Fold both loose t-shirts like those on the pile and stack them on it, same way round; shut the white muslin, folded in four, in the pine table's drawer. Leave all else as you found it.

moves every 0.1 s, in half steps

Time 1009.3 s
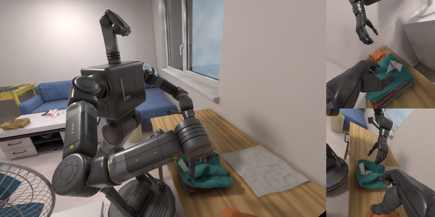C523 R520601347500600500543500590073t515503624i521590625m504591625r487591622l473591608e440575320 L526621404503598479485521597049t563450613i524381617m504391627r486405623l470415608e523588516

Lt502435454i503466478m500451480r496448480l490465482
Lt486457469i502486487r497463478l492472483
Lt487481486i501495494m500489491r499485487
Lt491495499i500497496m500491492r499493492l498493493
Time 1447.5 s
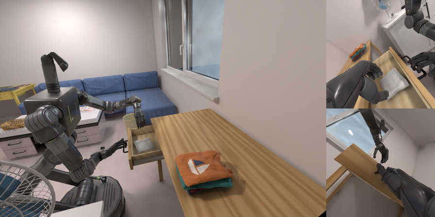C523 R412681484589541521539409510000t564596580i524580605m504584611r487579606l468601604e375651402 L439641503506598480473520594047t515484624i521422625m504422625r488422621l472420609e364622561

L495446505504500501500
L495450505
L497452505
L496458503502500502500
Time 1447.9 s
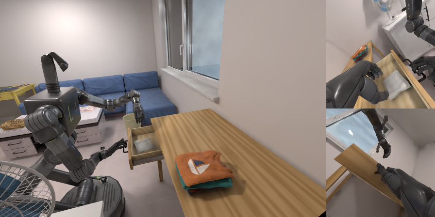C523 R412681484589541521539409510000t564596580i524580605m504584611r487579606l468601604e375651402 L438630504505598482473518594047t515484624i521422625m504422625r488422621l472420609e367617563

L496466503
Rr500501500 L498480500
hold
hold
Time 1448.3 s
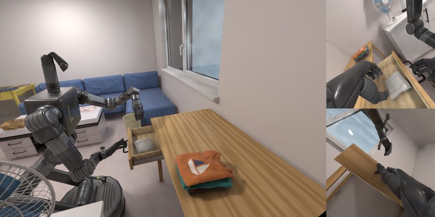C523 R412681484589541521539409510000t564596580i524580605m504584611r487579606l468601604e375651402 L438626505505598483473517595047t515484624i521422625m504422625r488422621l472420609e368615563

Rr500499499
Ri499500500
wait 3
L499500496
hold
L500498498
hold
hold
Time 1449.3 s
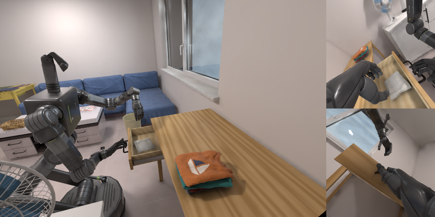C523 R412681484589541521539409510000t564596580i523581605m504584611r487579606l468601604e375651402 L438626505505598483473517595047t515484624i521422625m504422625r488422621l472420609e368615563

hold
B502500500
B503500500
B505500500
B506500500
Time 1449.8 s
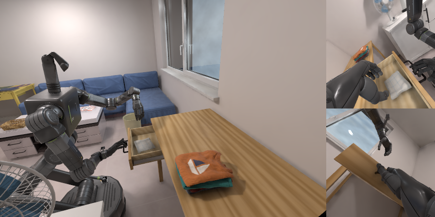C523 R412681484589540521539409510000t564596580i523581605m504584611r487579605l469601604e376651402 L438626505505598483473517595047t515484624i521422625m504422625r488422621l472420609e369615564

B508500500
B509500500
B509500500
B510500500
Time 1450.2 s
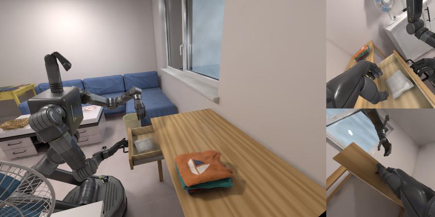C523 R415681485589540521539408510000t564596580i523581605m504584611r487579605l469600605e379651403 L442626506505598483473517595047t515484624i521422625m504422625r488422621l472420609e373615565

B510500500
B510500500
B510500500
B510500500
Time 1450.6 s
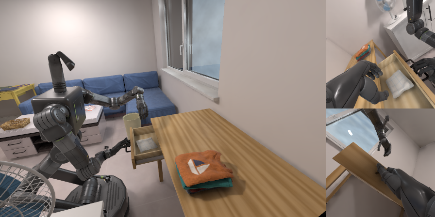C523 R419681486589539521538408510000t564596580i523581605m504583611r487579605l469600605e384651404 L446626507505598483473517595047t515484624i521422625m504422625r488422621l472420609e377615566

B509500500
B507500500
B506500500
B505500500
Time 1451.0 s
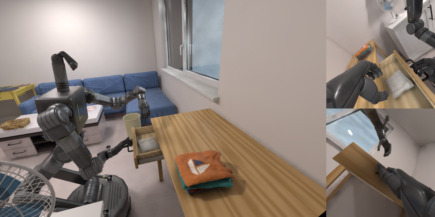C523 R423681487589539521538408510000t564596580i523581605m504583611r487579605l469600605e387651405 L450626508505598483473517595047t515484624i521422625m504422625r488422621l472420609e380615566

hold
B501500500
hold
B502500500
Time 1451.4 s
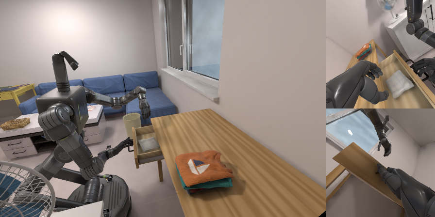C523 R424681487589540521538408510000t564596580i523581605m504583611r487579605l469600605e388651405 L450626508505598483473517595047t515484624i521422625m504422625r488422621l472420609e381615567

B504500500
B505500500
B507500500
B508500500
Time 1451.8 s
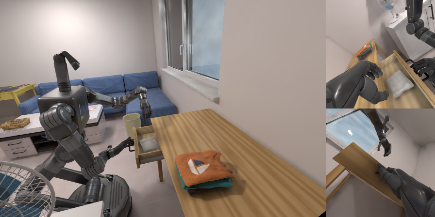C523 R425681488589539521538408510000t564596580i523581605m504583611r487579605l469600605e390651406 L452626508505598483473517595047t515484624i521422625m504422625r488422621l472420609e383615567

B509500500
B509500500
B510500500
Rm501501501 B510500500
